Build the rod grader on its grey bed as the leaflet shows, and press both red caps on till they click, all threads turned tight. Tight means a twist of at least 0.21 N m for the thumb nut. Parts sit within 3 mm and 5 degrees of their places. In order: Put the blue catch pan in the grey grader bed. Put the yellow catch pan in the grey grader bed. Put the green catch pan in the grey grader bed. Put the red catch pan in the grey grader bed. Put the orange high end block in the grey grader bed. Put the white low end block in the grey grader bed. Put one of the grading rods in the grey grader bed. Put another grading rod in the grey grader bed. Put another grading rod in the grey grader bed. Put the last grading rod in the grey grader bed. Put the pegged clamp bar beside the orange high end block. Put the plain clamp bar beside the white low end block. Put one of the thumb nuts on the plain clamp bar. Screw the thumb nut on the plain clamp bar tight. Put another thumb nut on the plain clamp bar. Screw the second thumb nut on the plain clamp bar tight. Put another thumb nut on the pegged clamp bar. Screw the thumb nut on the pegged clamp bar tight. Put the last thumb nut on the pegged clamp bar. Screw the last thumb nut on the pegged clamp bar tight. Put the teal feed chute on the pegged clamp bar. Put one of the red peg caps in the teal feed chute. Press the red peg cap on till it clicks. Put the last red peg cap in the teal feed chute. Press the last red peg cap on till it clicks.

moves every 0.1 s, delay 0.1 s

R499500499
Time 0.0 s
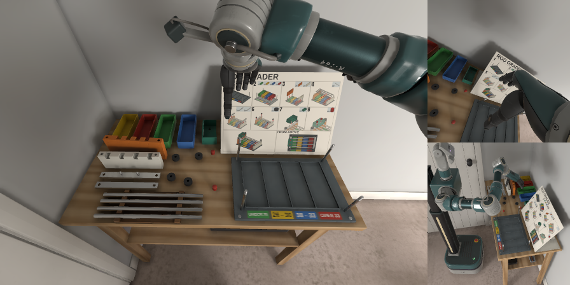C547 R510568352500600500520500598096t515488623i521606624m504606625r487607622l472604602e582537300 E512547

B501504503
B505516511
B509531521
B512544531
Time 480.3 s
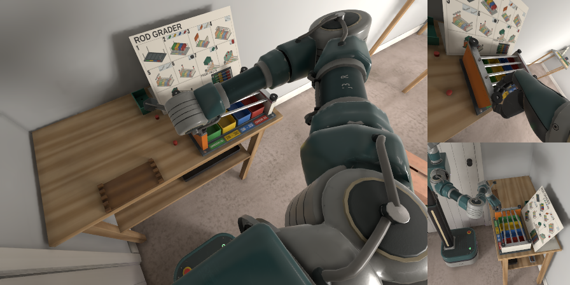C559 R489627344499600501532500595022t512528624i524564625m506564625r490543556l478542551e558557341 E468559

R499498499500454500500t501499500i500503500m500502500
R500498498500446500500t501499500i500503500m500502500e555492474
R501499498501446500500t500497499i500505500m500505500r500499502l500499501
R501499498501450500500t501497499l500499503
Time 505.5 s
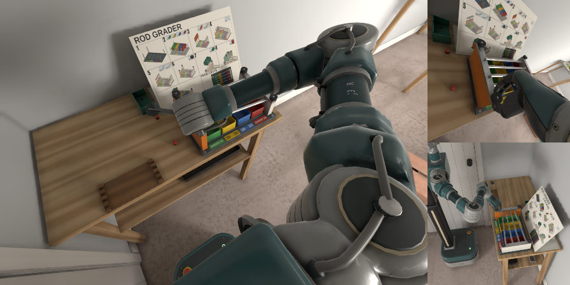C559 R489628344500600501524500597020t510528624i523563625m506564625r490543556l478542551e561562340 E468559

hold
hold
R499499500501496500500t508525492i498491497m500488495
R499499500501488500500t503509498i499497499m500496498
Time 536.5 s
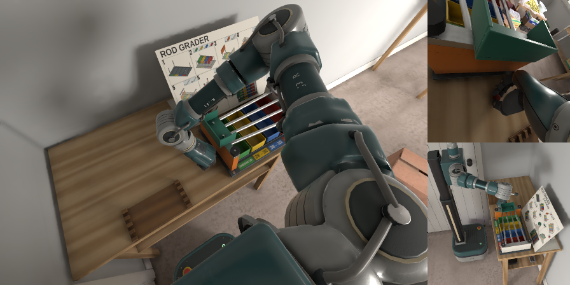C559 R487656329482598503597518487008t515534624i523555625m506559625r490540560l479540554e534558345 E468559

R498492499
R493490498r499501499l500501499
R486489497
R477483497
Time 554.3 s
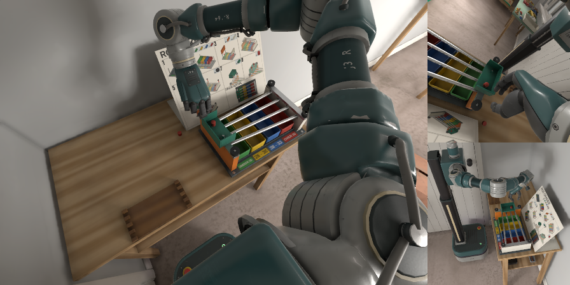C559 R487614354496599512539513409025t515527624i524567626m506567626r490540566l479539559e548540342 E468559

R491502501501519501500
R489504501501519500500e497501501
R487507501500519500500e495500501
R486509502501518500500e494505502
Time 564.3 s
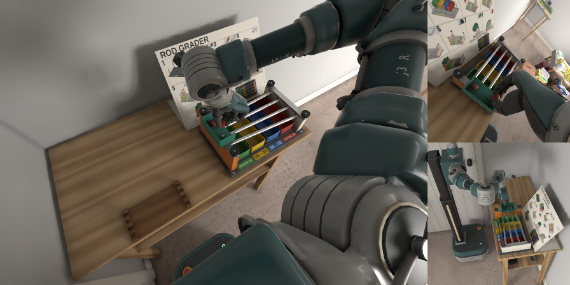C559 R506612338487598488571517568008t515535624i524557625m507558625r490542556l478542551e572538334 E468559

R501503498500486500500e510500494
R500503498500491500500
R499503498500495500500
hold
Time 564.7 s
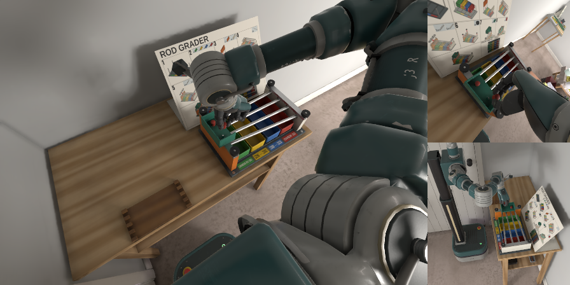C559 R506613338489598486560517578008t515535624i524557625m507558625r490542556l478542551e575537332 E468559

R500501499
hold
Rt500510497m499493497r499501500
hold
hold
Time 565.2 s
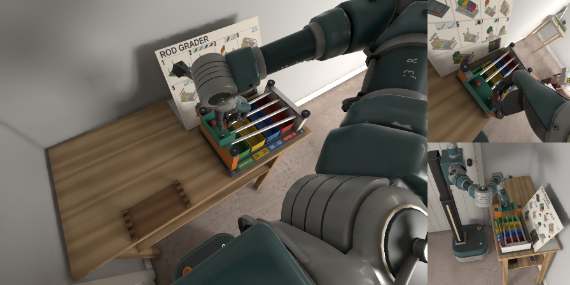C559 R506613338489598486560517578008t515535624i524557625m507557625r490542556l478542551e575538332 E468559

R500503497
R500507496
R500512497
R500517498e501513503
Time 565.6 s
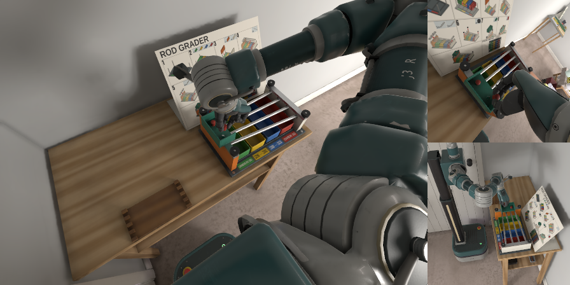C559 R506615337489598486560517578008t515535624i524557625m506557625r489543556l478542551e574539333 E468559

R500519499e501518503
R500519498
R500514498
R499509498
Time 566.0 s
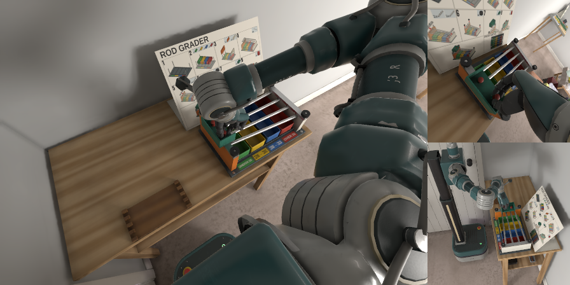C559 R507624337489598486560517578008t515535624i524557625m506557625r489543556l478542551e573545334 E468559

R500505498
hold
R500500498
hold
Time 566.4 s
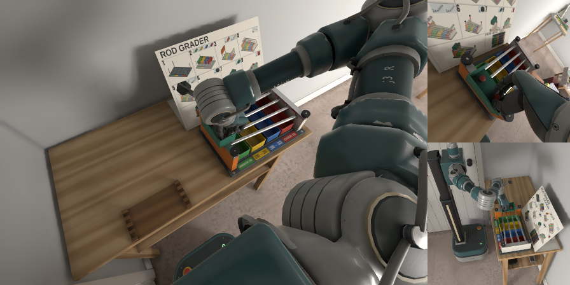C559 R507626337489598486560517578008t515535624i524557625m506557625r489543556l478542551e573545335 E468559

hold
Rt500508498i499496499m500496498
Rt500503500i500499500m500499500
Rt500499500i500501500m500501500
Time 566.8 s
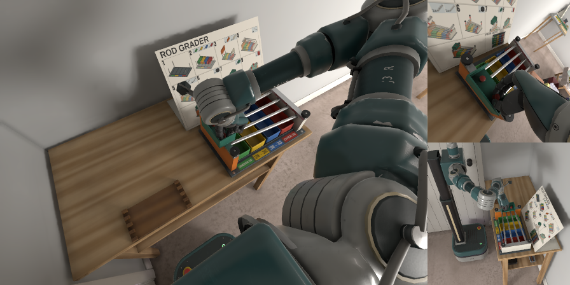C559 R507626337489598486560517578008t515534624i524558625m506557625r489543556l478542551e573545335 E468559

Rt500499500i500501500m500501500
Rt500498499i500502499m500502499
Rt500498500i500502500m500502500
Rt500498500m500502500
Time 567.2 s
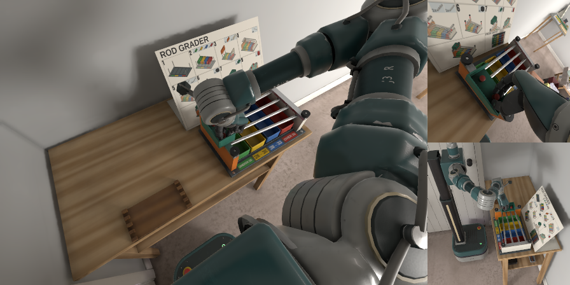C559 R507626337489598486560517578012t515533624i524560625m506559625r489543556l478542551e573545335 E468559

Rt500497500
hold
R500499500
R501499501
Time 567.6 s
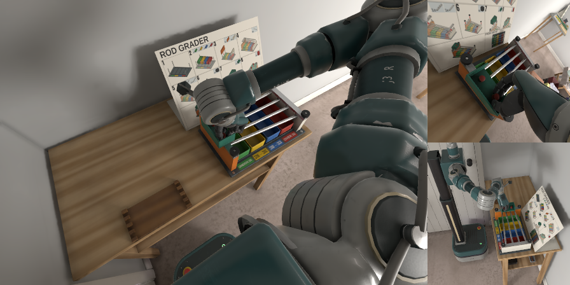C559 R507626337489598486560518578014t515532624i524561625m506560625r489543556l478542551e573545335 E468559

Rt500497501
Rt500499501
Rt500501500
hold
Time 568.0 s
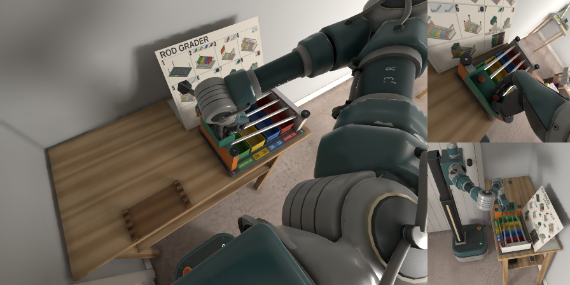C559 R507626337489598486560518578016t515529624i524561625m506560625r489543556l478542551e573545334 E468559

hold
R500495499
R500490499
R501490500502500499500
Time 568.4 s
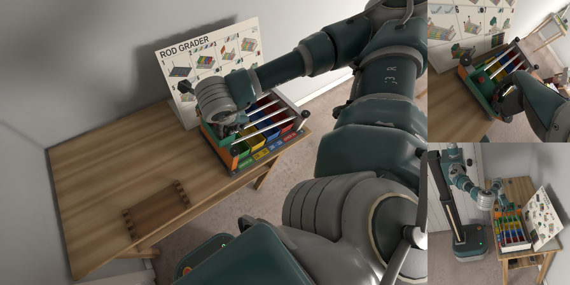C559 R507624338489598486560517578015t515530624i524561625m506560625r489543556l478542551e574545334 E468559

R502492502504500498500t500501500i500501500m500502500r500499502l500499502
R504496505505500496500r500499504l500499503
R505499505506500496500l501498506
R504503503505500497500m500501500r500499507l500499504
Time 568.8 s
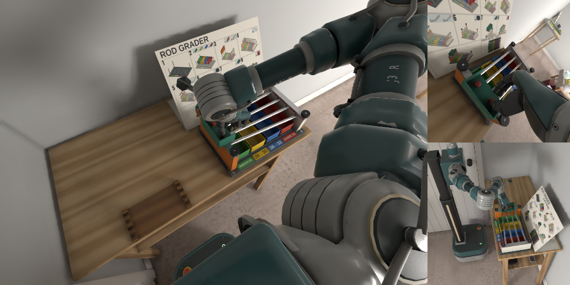C559 R509622340493599492560511579016t515531624i524562625m506562625r490542559l478541553e573544334 E468559

R502506501502500498500i500501500l500500502
R500507500t500499500l500500502
R500509499r500500502
R501510498
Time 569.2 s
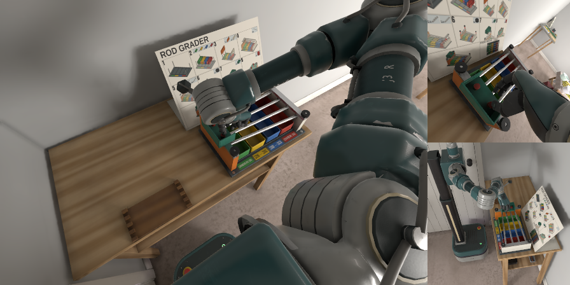C559 R509623341495600495560507579016t515531624i524563625m506563625r490541565l478540557e572544335 E468559

R501512499t500499501l501500501
R501513499500500499500t500499502l501500501
hold
Rt501498502l500500501
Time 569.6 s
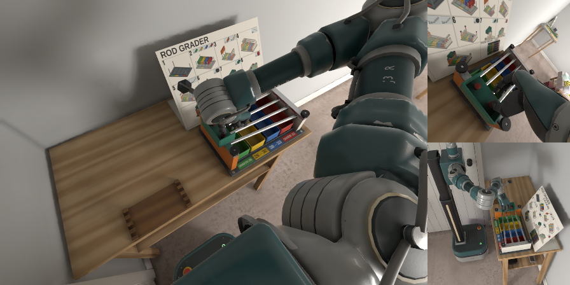C559 R509623342494600496560507580016t514532623i524563625m506563625r490541566l478540558e573545336 E468559

hold
hold
R501515499t501497502
R501517499t502497502
R501519498
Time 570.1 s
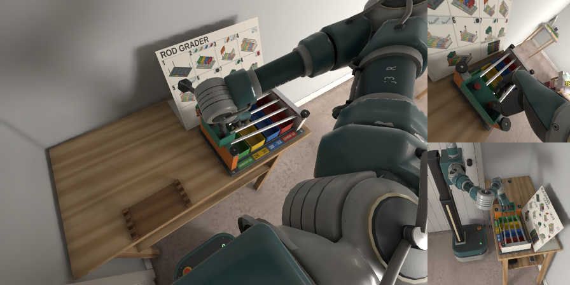C559 R509623342493600495560508580016t514532624i524563625m506563625r490541566l478540559e573545336 E468559

R501520498t502496502
hold
R502520499t503494502
hold
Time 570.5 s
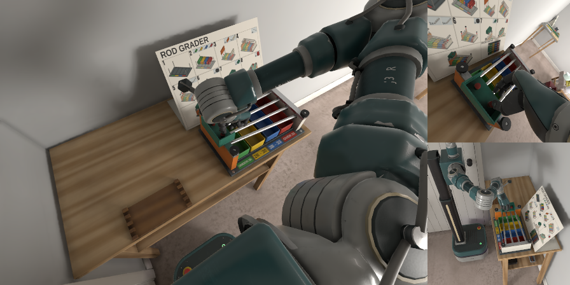C559 R509623342492600495560508580015t514533624i524563625m506563625r490541566l478540559e573545336 E468559

hold
Rt503494502
hold
Rt504493502
R501517498
R501514498
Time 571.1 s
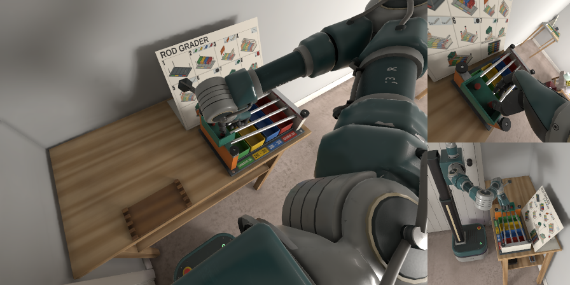C559 R509623342492600495560508580016t514532624i524563625m506563625r490541566l478540559e574545336 E468559

hold
Rt503493501
R500514498
hold
hold
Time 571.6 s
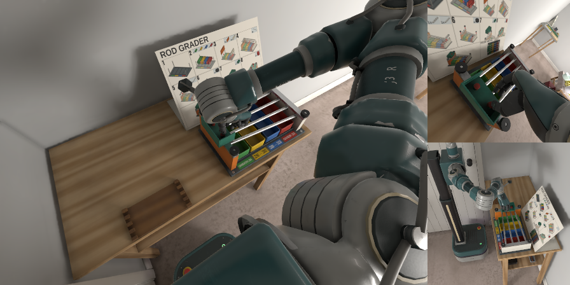C559 R509623342493600495560508580017t515531624i524563625m506563625r490541566l478540559e573545335 E468559

R500513498
hold
Rt503494503
R500512498
R500507498
R500501499t503489502i500503500m500504500
R499486499t503483501i500509500m500509500l501499501
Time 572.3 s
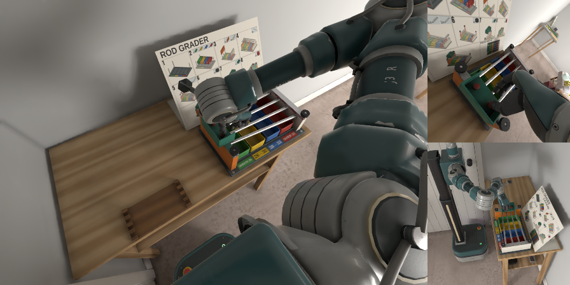C559 R510623342494600495560508579017t516531625i524563625m506563625r490541566l478540559e573545335 E468559

R497470496t502477499i500514500m500514500e502486497
R492459489t498485498i500517500m500517500e497481498
R486458481t497488498i500518500m500518500e488477501
R480462475t497489499i500518500m500518500
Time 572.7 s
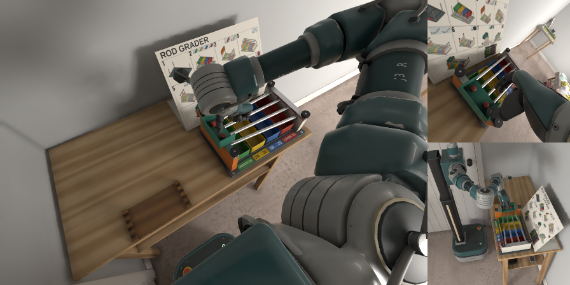C559 R508610338495600495560507579056t517508625i524579625m506579625r490541566l479539560e571537334 E468559

R475466471t498487500i499514500m500517500
R472474466t499490500i500511500e458465506
R470482464i500506500e452464504
R472495466e451477504
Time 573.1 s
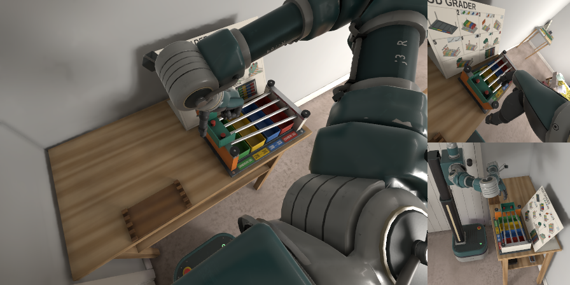C559 R498597327495600496560506580086t515496624i524596626m506598626r490541566l479539560e559527336 E468559

R476507471
R484512481
R492511491
R498507496
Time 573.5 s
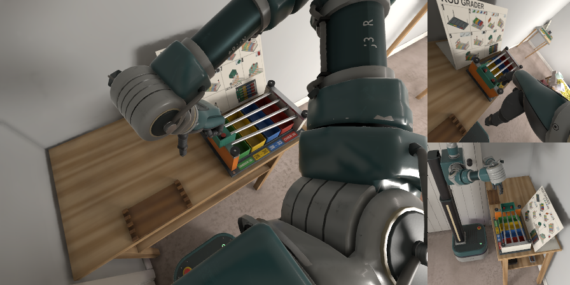C559 R489598316495600496560506580090t515494624i524599626m506599625r490541566l479539560e540521338 E468559

hold
hold
R499500498
hold
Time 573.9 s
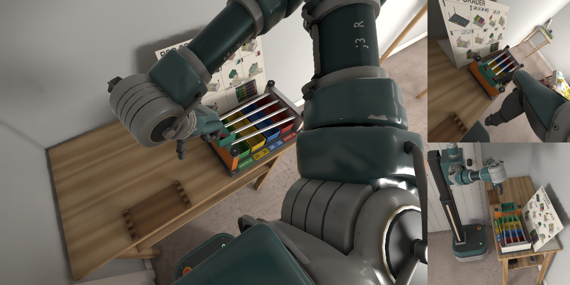C559 R488600315495600495560507579090t515494624i524599626m506599625r490541566l479539560e538522339 E468559

hold
hold
hold
hold
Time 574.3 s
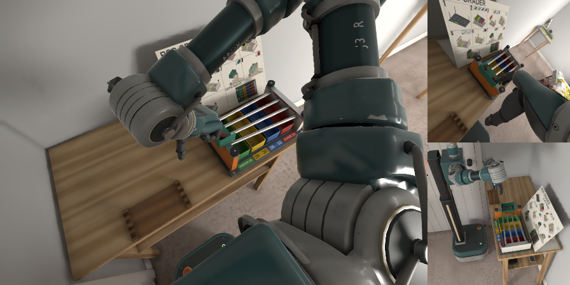C559 R488600315495600495560507580090t515494624i524599626m506599625r490541566l479539560e538522339 E468559

hold
hold
hold
hold
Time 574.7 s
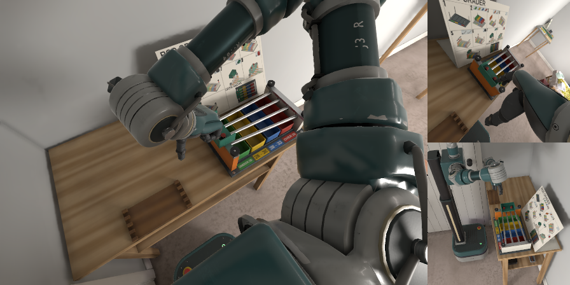C559 R488600315495600495560507580090t515494624i524599626m506599625r490541566l479539560e538522339 E468559

done
